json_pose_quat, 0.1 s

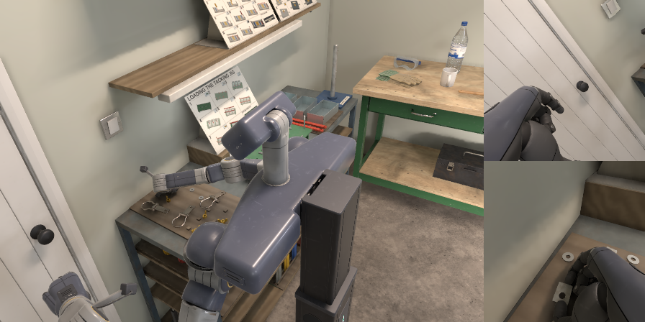R 749 -201 6, 53 6 -85, 12 -99 0, 15, tips 17 25 107, 17 66 108, 6 43 74, -10 40 66, -22 39 60. L 329 430 311, 46 -13 -88, -85 23 -48, 51, tips 15 -2 124, 14 -92 125, 6 -44 74, -10 -40 66, -21 -39 59. Base. Camera -333 617 1038, 50 -66 -57, -82 -56 -7
{"right": {"position": [0.749, -0.201, 0.006], "rotation": [0.016, -0.960, -0.057, -0.275], "gripper": 0.015, "thumb": [0.017, 0.025, 0.107], "index": [0.017, 0.066, 0.108], "middle": [0.006, 0.043, 0.074], "ring": [-0.010, 0.040, 0.066], "little": [-0.022, 0.039, 0.060]}, "left": {"position": [0.329, 0.430, 0.311], "rotation": [0.151, -0.590, 0.768, -0.197], "gripper": 0.051, "thumb": [0.015, -0.002, 0.124], "index": [0.014, -0.092, 0.125], "middle": [0.006, -0.044, 0.074], "ring": [-0.010, -0.040, 0.066], "little": [-0.021, -0.039, 0.059]}, "base": [0.000, 0.000, 0.000]}

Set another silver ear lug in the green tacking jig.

{"right": {"position": [0.749, -0.202, 0.006], "gripper": 0.011, "thumb": [0.017, 0.028, 0.107], "index": [0.018, 0.061, 0.108], "middle": [0.006, 0.044, 0.074], "little": [-0.021, 0.039, 0.060]}, "left": {"thumb": [0.015, -0.001, 0.124]}}
